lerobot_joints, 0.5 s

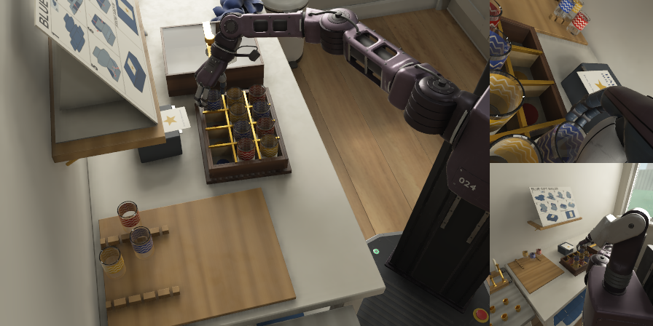R joints 99 118 -106 55 125 -63 -69, 144 -691 74, 0 -1 -100, 100 -9 0, 58, tips 13 3 105, 20 74 105, 6 74 106, -8 35 48, -18 35 44. Torso joints 589. Base. Camera 900 -5 1102, -49 -37 -79, -61 79 0
{"j1.pos": 99.1, "j2.pos": 117.7, "j3.pos": -106.0, "j4.pos": 54.7, "j5.pos": 125.5, "j6.pos": -62.9, "j7.pos": -68.6, "grip.pos": 72, "thumb_x.pos": 12.8, "thumb_y.pos": 2.9, "thumb_z.pos": 104.7, "index_x.pos": 20.4, "index_y.pos": 73.5, "index_z.pos": 105.4, "middle_x.pos": 5.6, "middle_y.pos": 73.8, "middle_z.pos": 105.7, "ring_x.pos": -8.1, "ring_y.pos": 34.7, "ring_z.pos": 48.3, "little_x.pos": -18.5, "little_y.pos": 34.7, "little_z.pos": 43.8, "t1.pos": 589.1, "forward.pos": 0.0, "left.pos": 0.0, "turn_left.pos": 0.0}

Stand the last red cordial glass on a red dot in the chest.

{"j1.pos": 93.9, "j2.pos": 118.1, "j3.pos": -98.3, "j4.pos": 59.5, "j5.pos": 123.0, "j6.pos": -62.9, "j7.pos": -63.1, "grip.pos": 78, "thumb_x.pos": 12.9, "thumb_y.pos": 0.9, "thumb_z.pos": 104.5, "index_x.pos": 20.3, "index_y.pos": 77.5, "index_z.pos": 105.2, "middle_x.pos": 5.6, "middle_y.pos": 76.5, "middle_z.pos": 105.6, "ring_x.pos": -8.1, "ring_y.pos": 34.0, "ring_z.pos": 53.2, "little_x.pos": -18.5, "little_y.pos": 33.9, "little_z.pos": 48.3, "t1.pos": 589.1, "forward.pos": 0.0, "left.pos": -0.1, "turn_left.pos": 0.0}
